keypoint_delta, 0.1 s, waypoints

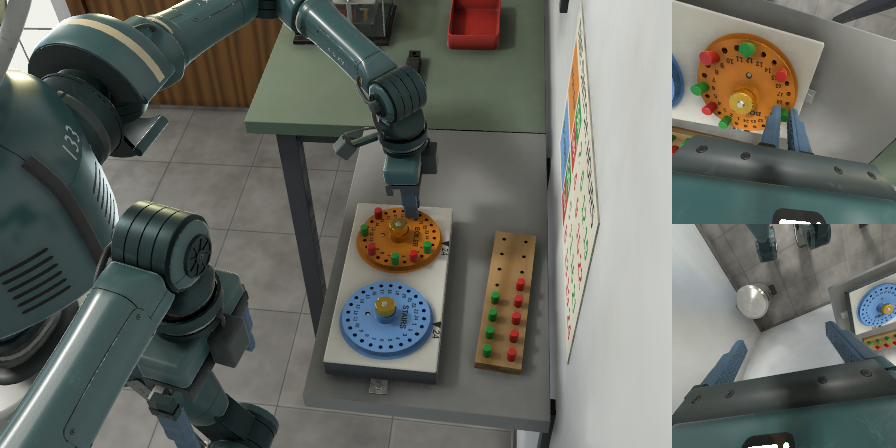R -177 638 403, 0 100 0, 36 0 93, 110. L 38 828 827, 7 100 -1, 18 0 98, 11. Base. Camera 885, -7 72 69, 100 9 0

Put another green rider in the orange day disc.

R500500500 L500500500502500510498500490 B500500500
